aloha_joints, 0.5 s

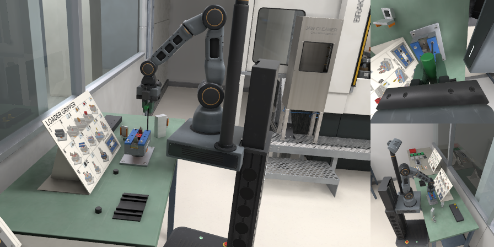R joints -17 -4 141 0 43 98, 318 78 1061, 0 0 -100, -99 -15 0, 17. Torso joints 591. Base. Camera -262 1348 1516, 28 -89 -34, -94 -32 6
[-0.291, -0.075, 2.463, 0.004, 0.753, 1.707, 0.18, 0.591, 0.000, 0.000, 0.000]

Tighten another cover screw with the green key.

[-0.298, -0.081, 2.470, -0.004, 0.751, 2.871, 0.00, 0.591, 0.000, 0.000, 0.000]
